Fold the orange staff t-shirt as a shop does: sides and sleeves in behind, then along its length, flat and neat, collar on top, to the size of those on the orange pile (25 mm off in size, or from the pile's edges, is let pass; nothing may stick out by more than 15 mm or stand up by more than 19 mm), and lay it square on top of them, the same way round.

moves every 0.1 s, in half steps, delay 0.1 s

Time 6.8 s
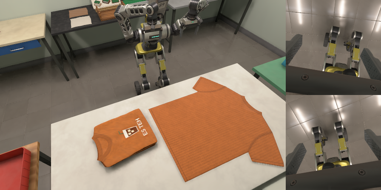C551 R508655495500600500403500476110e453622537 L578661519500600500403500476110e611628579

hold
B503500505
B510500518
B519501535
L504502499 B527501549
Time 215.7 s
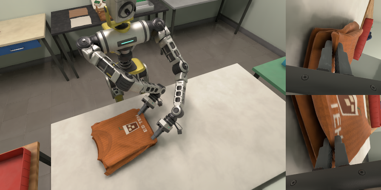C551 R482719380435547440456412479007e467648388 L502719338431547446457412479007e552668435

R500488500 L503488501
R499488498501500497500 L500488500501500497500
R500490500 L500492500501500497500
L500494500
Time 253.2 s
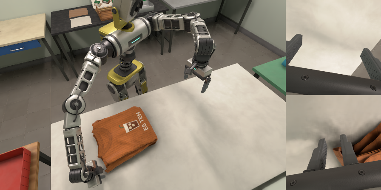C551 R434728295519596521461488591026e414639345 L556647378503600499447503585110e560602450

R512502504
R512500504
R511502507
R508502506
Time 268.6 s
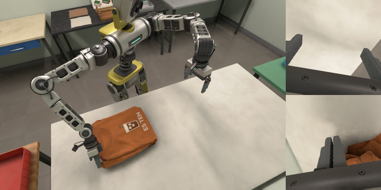C551 R430720301520579442465561571003e380624364 L556647378503600499447503585110e559603450

R499498504499498498500
R498498505499496498500e489506512 Le502500499
R496500506499496498500e487512517
R496498508499496496500e484512520
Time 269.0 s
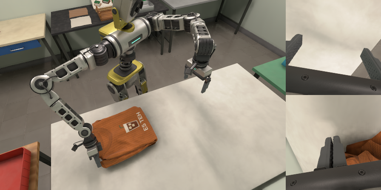C551 R429720302522579442465562570003e378625365 L556647378503600499447503585110e559603450

R495500510499496496500e486514520
R495500510499496496500e486512520
R495498510497496497500e484512522
R495498510497496497500e484510522
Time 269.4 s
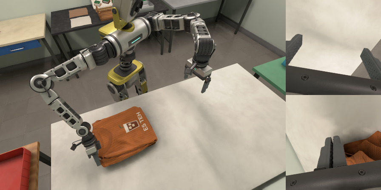C551 R429720304526577442465563569003e375627370 L556646378503600499447503585110e560603450

R497500510499496496500e486512522
R498500511499496496500
R495498510499496496500
R495500510499494496500
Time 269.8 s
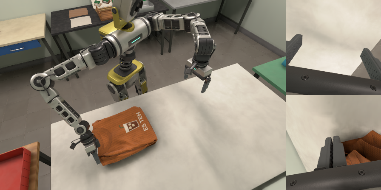C551 R428719306530576442464565567003e372630374 L556646378503600499447503585110e560602450

R497500510499496496500
R496500508499496496500
R496498508
R496498506499498498500
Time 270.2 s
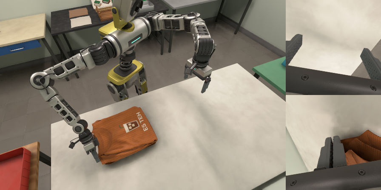C551 R427719308534574442464567565003e370630377 L556647378503600499447503585110e560602450

R498500505499498498500
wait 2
R500500500
hold
Re494510513
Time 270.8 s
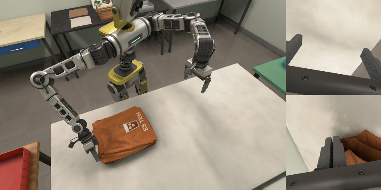C551 R427719309535574442464568564003e369631379 L556647378503600499447503585110e560602450

hold
Re494522519
Re492528526
Re493532528
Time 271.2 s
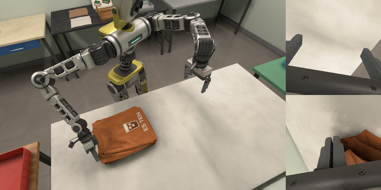C551 R427719309535574442464568564003e368633382 L556647378503600499447503585110e560603450

Re495532527
Re497536528
Re498540532
R500502500497496499500
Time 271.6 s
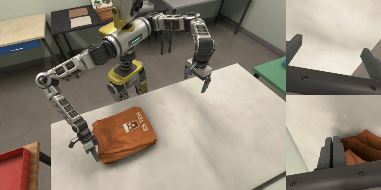C551 R427719309535574442464568564003e367641388 L556647378503600499447503585110e560602450

R500502500495494498500e499508509
R500502500494492496500e498510513
R500502500494492496500e501522521
R500502500494490496500e502528525
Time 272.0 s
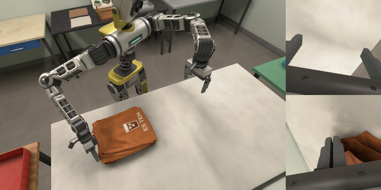C551 R427719309539571442463570561003e367645391 L556647378503600499447503585110e560603450

R500502500494488494500e503530527
R500502500491488493500e504528524
R500504500489488493500e507526519
R502504499492488494500e508524516
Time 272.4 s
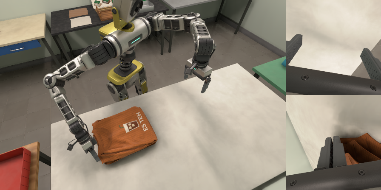C551 R427720309546566441462575555003e368651396 L556647378503600499447503585110e560603450

R500502500492488494500
R499502498492488494500
R500502500492488494500e513534519
R502502499492490496500
